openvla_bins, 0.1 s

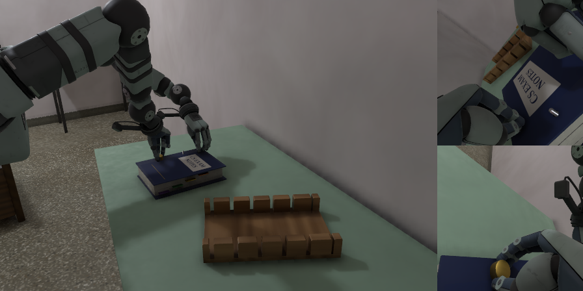R -180 31 1094, 4 92 38, 24 -38 89, 15, tips 11 25 104, 23 51 105, 10 54 105, -9 36 47. L -60 13 1133, 16 97 19, -50 -9 86, 0, tips 11 -40 102, 18 -42 105, 3 -41 104, -10 -42 102. Base. Camera 488, -4 -93 -37

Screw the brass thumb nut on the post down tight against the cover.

128 128 128 128 128 128 2 122 114 134 130 134 131 130 138 133 128 128 128 128 128 128 128 128 128 0 128 128 128 128 128 128 128 128 128 128 128 128 128 128 128
